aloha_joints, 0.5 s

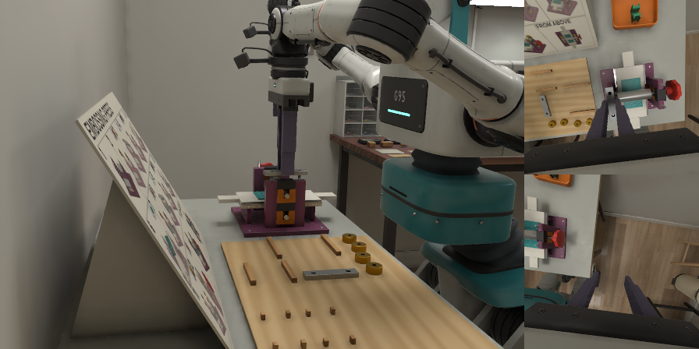R joints 152 70 -118 118 -57 108 -132, 313 -325 993, 0 0 -100, 1 -100 0, 60. L joints 115 19 -92 101 -65 91 -97, 379 28 926, 0 0 -100, 1 -100 0, 17. Torso joints 218. Base. Camera 602 976 1122, -18 -96 -21, -98 18 2
[2.013, 0.330, -1.609, 1.769, -1.139, 1.592, -1.694, 0.13, 2.660, 1.218, -2.059, 2.066, -0.993, 1.888, -2.299, 0.47, 0.218, 0.000, 0.000, 0.000]

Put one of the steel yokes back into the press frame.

[1.997, 0.332, -1.619, 1.786, -1.156, 1.575, -1.685, 0.00, 2.660, 1.218, -2.059, 2.066, -0.993, 1.888, -2.299, 0.47, 0.218, 0.000, 0.000, 0.000]
